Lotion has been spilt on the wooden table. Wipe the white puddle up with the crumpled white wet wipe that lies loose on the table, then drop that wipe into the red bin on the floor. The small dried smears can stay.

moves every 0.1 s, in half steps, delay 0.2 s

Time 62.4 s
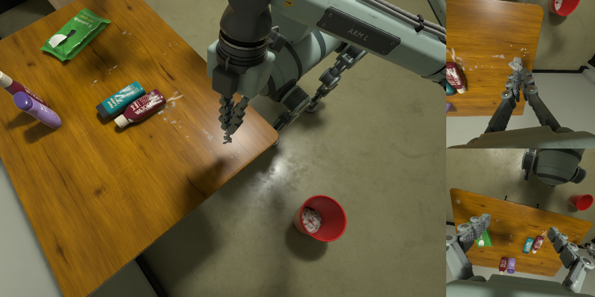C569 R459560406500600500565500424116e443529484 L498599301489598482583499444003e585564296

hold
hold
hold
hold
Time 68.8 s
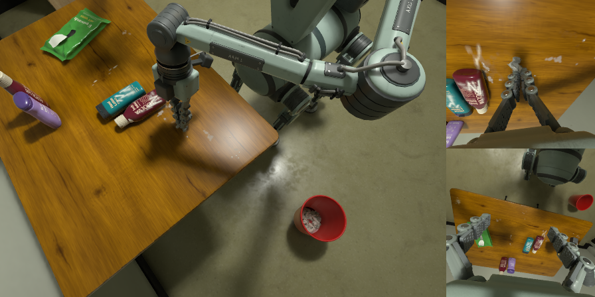C569 R459560406500600500565500424116e443529484 L468628318488598483582500443003e555575303

L518500492
L518500492
L518500492
L518500492
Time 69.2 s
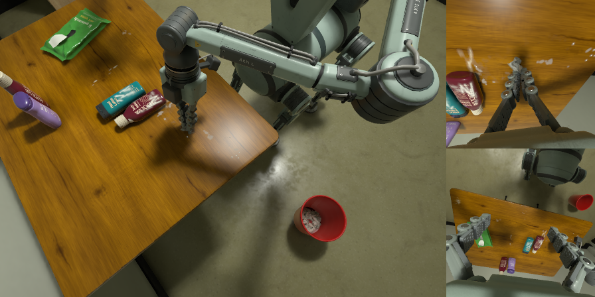C569 R459560406500600500565500424116e443529484 L472628316488598483582500443003e560575301

L519500493e519492493
L518500494
L517500493
L515500494
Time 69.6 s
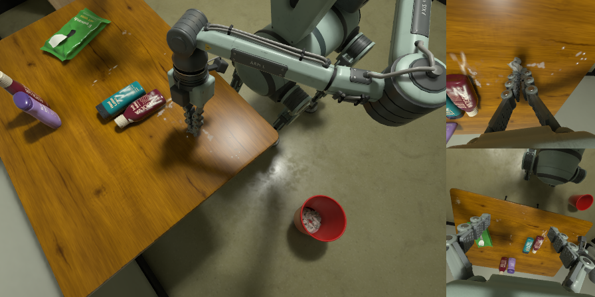C569 R459560406500600500565500424116e443530484 L476627315488598483582500443003e564574300

L513500495
L513500495
L513500495
L511500496
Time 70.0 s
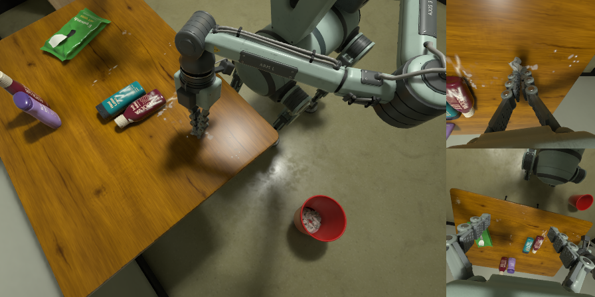C569 R459560406500600500565500424116e443529484 L479628313488598483582500443003e567574299

hold
L502500499
hold
hold
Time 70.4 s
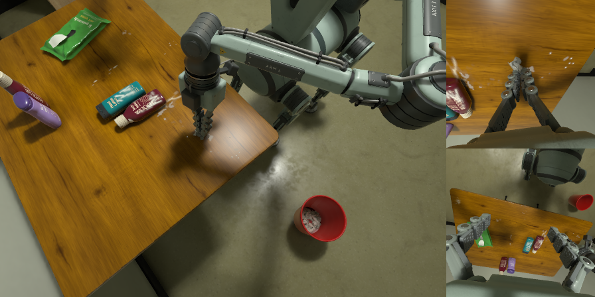C569 R459560406500600500565500424116e443529484 L480628313488598483582500443003e569574299

hold
L505500497
L513500495500498500500
L515500494
